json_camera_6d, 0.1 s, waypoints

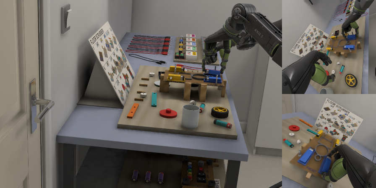R 310 -105 1870, -13 98 13, -99 -14 6, 41, tips 15 9 124, 15 84 125, 6 45 63, -10 42 56, -22 41 51. L 281 -120 1603, -5 94 34, 63 29 -72, 38, tips 15 -20 124, 24 -72 125, 6 -73 125, -10 -41 66, -21 -39 59. Base. Camera 1453, 6 -94 -34
{"right": {"position": [0.310, -0.105, 1.870], "rotation": [-0.074, 0.118, -0.990, -0.989, -0.139, 0.057], "gripper": 0.041, "thumb": [0.015, 0.009, 0.124], "index": [0.015, 0.084, 0.125], "middle": [0.006, 0.045, 0.063], "ring": [-0.010, 0.042, 0.056], "little": [-0.022, 0.041, 0.051]}, "left": {"position": [0.281, -0.120, 1.603], "rotation": [0.778, -0.172, 0.604, 0.626, 0.292, -0.723], "gripper": 0.038, "thumb": [0.015, -0.020, 0.124], "index": [0.024, -0.072, 0.125], "middle": [0.006, -0.073, 0.125], "ring": [-0.010, -0.041, 0.066], "little": [-0.021, -0.039, 0.059]}, "base": [0.000, 0.000, 0.000]}

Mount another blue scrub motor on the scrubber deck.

{"right": {"position": [0.308, -0.108, 1.868], "rotation": [-0.081, 0.124, -0.989, -0.989, -0.136, 0.064], "gripper": 0.025, "thumb": [0.016, 0.025, 0.123], "index": [0.016, 0.066, 0.124], "middle": [0.006, 0.044, 0.063], "ring": [-0.010, 0.042, 0.056], "little": [-0.021, 0.041, 0.052]}, "left": {"position": [0.281, -0.120, 1.603], "rotation": [0.777, -0.176, 0.604, 0.627, 0.288, -0.724], "gripper": 0.038, "thumb": [0.015, -0.020, 0.124], "index": [0.024, -0.072, 0.125], "middle": [0.006, -0.074, 0.125], "ring": [-0.010, -0.041, 0.065], "little": [-0.021, -0.039, 0.059]}, "base": [0.000, 0.000, 0.000]}
